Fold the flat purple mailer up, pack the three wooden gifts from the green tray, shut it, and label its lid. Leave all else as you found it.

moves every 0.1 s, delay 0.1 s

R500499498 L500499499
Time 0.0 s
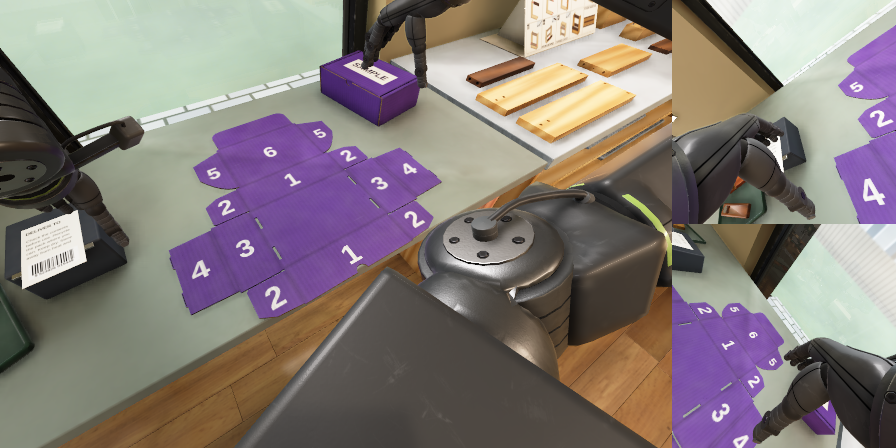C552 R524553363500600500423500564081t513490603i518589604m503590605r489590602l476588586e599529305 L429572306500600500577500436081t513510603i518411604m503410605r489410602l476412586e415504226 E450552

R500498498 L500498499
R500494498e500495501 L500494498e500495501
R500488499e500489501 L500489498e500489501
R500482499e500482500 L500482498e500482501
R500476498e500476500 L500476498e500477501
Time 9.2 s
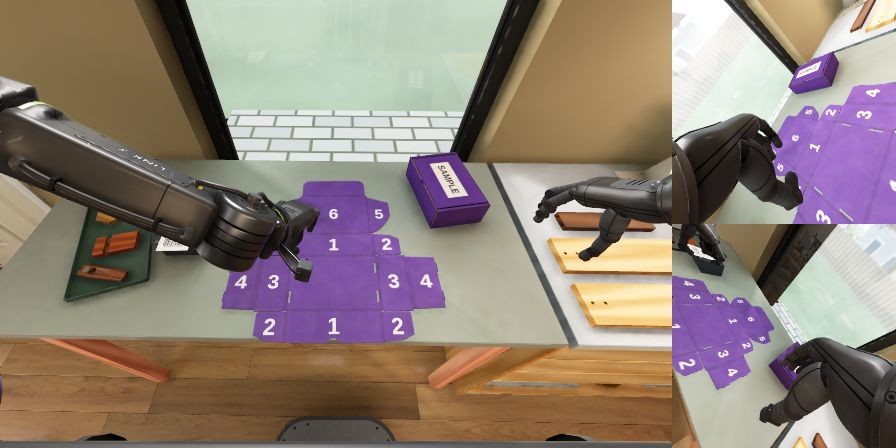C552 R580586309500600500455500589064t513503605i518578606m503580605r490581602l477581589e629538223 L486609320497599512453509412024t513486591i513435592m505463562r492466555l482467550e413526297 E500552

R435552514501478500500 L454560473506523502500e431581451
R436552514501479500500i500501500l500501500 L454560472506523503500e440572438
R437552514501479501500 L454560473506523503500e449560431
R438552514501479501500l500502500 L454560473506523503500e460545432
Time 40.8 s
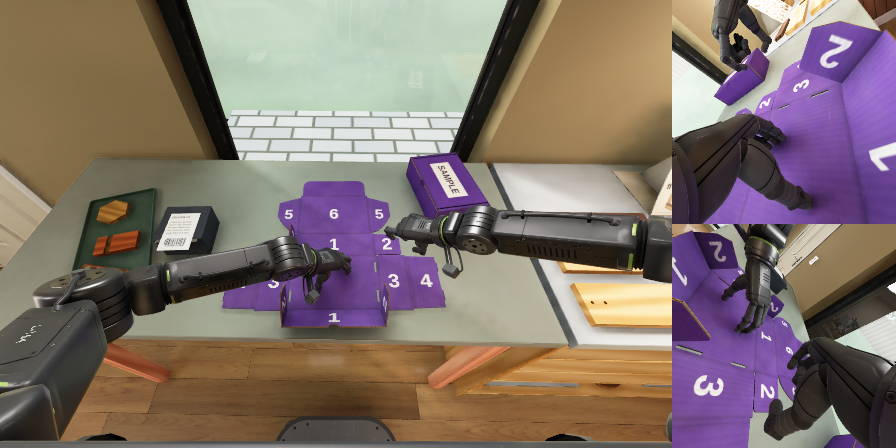C552 R543646347496597523413485548029t513511590i513568591m506537563r492534556l482533550e612566287 L501663333501600501419502442073t513505604i517421605m503418605r490419602l477419589e417599288 E500552

R501540539502501498500e443493546 L498510499t500486501i500504501
R501528531e454497532 Lt500490501i500502500m500503501
R501516519e474505516 Lt500493501i500501500
Lt500495501i500499500m500502501
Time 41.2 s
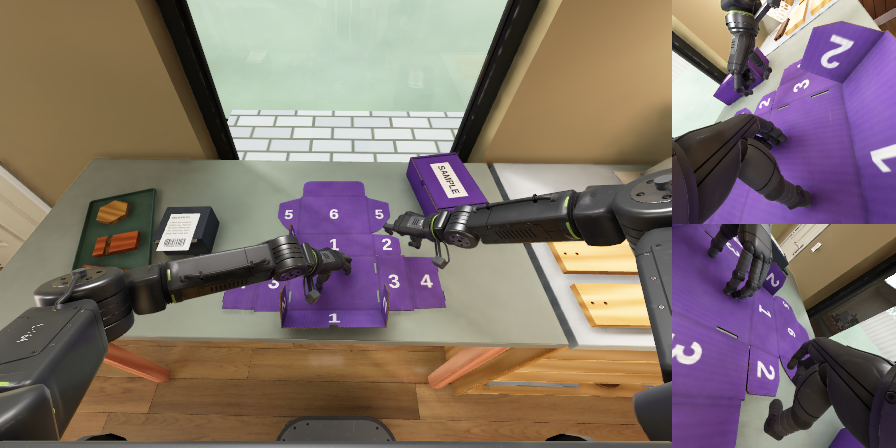C552 R545659359498597524414486549029t513511590i513568591m506537563r492534556l482533550e596564300 L501663332501600500419501442069t513502604i518422606m503418605r490419602l477419589e417598288 E500552

Lt500496501
hold
Lt500497501i500498500
R499500500
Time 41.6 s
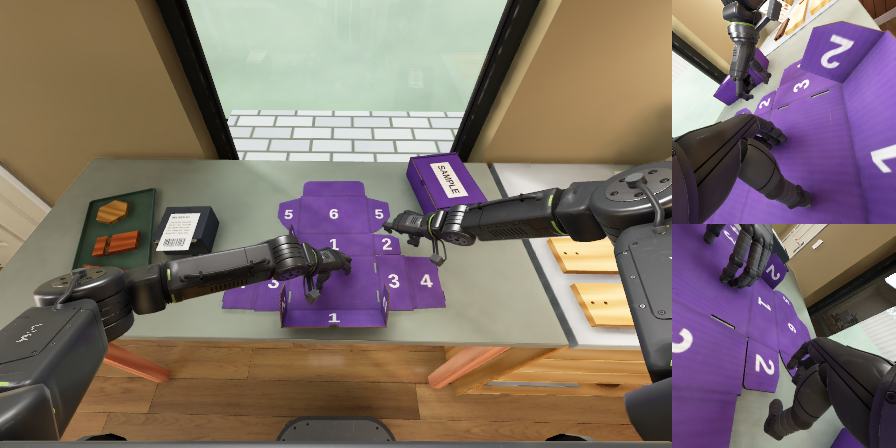C552 R545661362498597525414486549029t513511590i513568591m506537563r492534556l482533550e593565302 L501663332501600500419501442069t513502605i518422606m503419605r490419602l477419589e417598288 E500552

R499502500 Lt500497500
R498505500 L498511499500500501500t500494501i500500499
R498509500 Lt500490500i500502500m500503500
R497512501 Lt500492501i500501501
R497513501e495514500 Lt500493501i500500501m500502501
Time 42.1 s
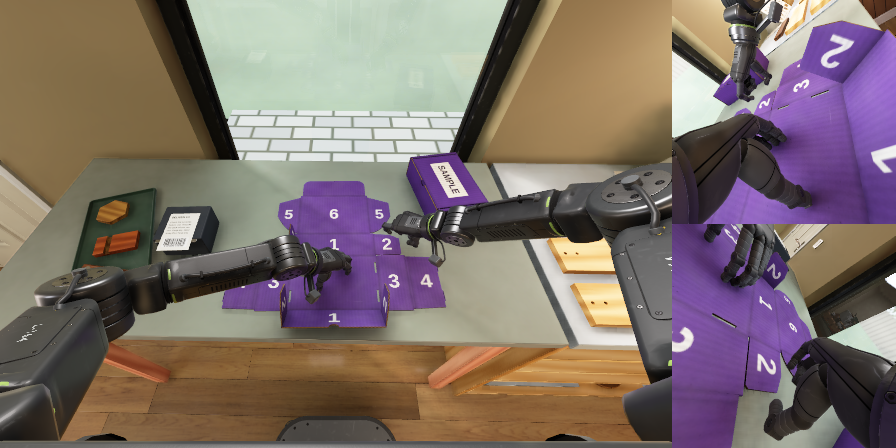C552 R545662362498597525414486549029t513511590i513568591m506537563r492534556l482533550e592566302 L501663332501600501419501442070t513503605i518422605m503419604r490419602l477419589e417598288 E500552

R496513500e496514499 Lt500495501i500499500
R494510500e497514499 L498511499499500501500t500496501m500500501
R492506500e498510498 Lt500497500
R489502500e499507498 Li500498500
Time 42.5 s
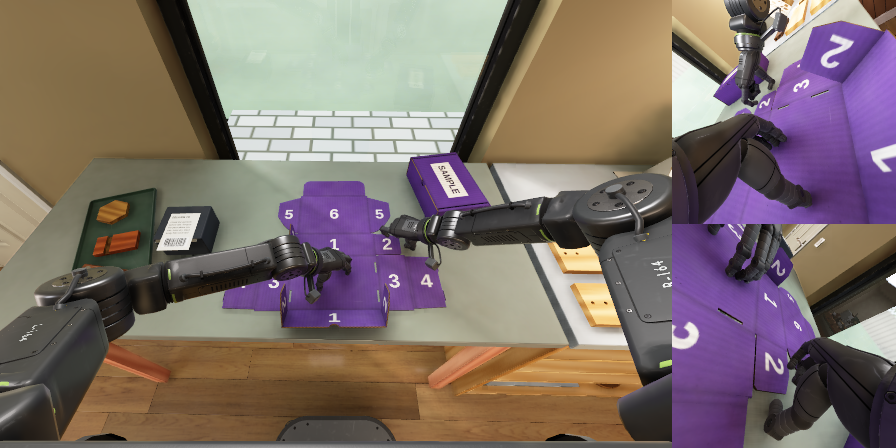C552 R543666362498597525414486549029t513511590i513568591m506537563r492534556l482533550e591570302 L501663333501600501419501442069t513502605i518422606m503420605r490419602l477419589e417598288 E500552

R488501500e498507499 Lt499498500
R488501500t501500500e499507499
R491501501e498505500
R492501501e498504500
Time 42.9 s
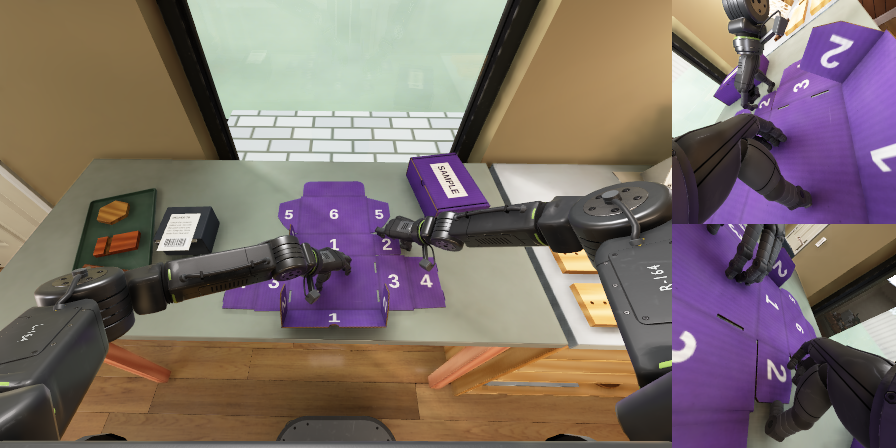C552 R541667362499597525414486549030t511510591i513568591m506537563r492534556l482533550e591572302 L501663333501600501419501442069t513503604i518422606m503420605r490419602l477419589e417599288 E500552

R494500501t503502500e499502500
R494498501t504503500e500502500
R495497501t505504499e501501500
R495495501500500501500e501499500
